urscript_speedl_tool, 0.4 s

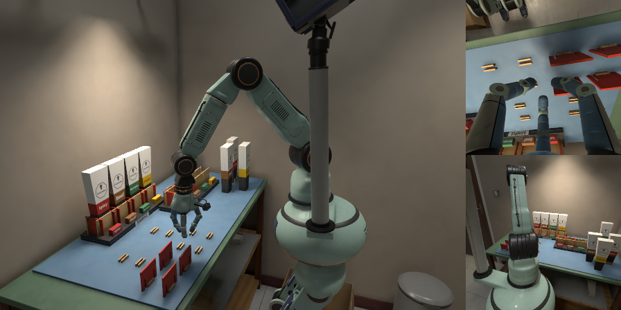R -159 573 967, 0 100 1, -85 1 -52, 30, tips 0 -23 147, 20 12 147, -20 11 146. Base. Camera 693, 0 29 96, 100 -1 0

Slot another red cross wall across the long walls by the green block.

speedl(in_tool([0.126, 0.062, 0.025, -0.01, 0.01, -0.35]), a=5)
rq_move(202)
set_thumb([0.000, 0.000, 0.000])
set_index([0.000, 0.000, 0.000])
set_middle([0.000, 0.000, 0.000])
set_base([0.000, 0.000, 0.000])
